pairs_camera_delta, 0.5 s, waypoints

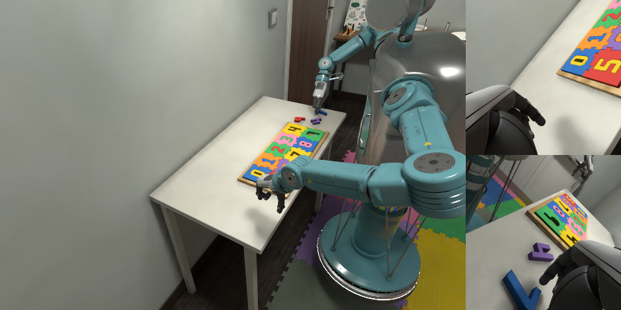R 441 -237 1484, 5 81 59, -52 53 -68, 28, tips 15 18 124, 15 77 125, 6 44 74. L 113 147 884, 6 80 60, 68 41 -61, 42, tips 15 -8 124, 15 -86 126, 6 -44 74. Base. Camera 766, -7 -79 -61

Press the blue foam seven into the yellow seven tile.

R: position x=+0 y=+4 z=+3 rotation rx=+0.1 ry=+0.4 rz=+0.4 grip=-12 thumb thumb_x=+0 thumb_y=+8 thumb_z=+0 index index_x=+0 index_y=-9 index_z=+0 middle middle_x=+0 middle_y=+0 middle_z=-1 | L: position x=+1 y=-1 z=+0 grip=+1 thumb thumb_x=+0 thumb_y=-1 thumb_z=+0 index index_x=+0 index_y=-1 index_z=+0 middle middle_x=+0 middle_y=+0 middle_z=+0 | base forward=+0 left=+0 turn_left=+0.0
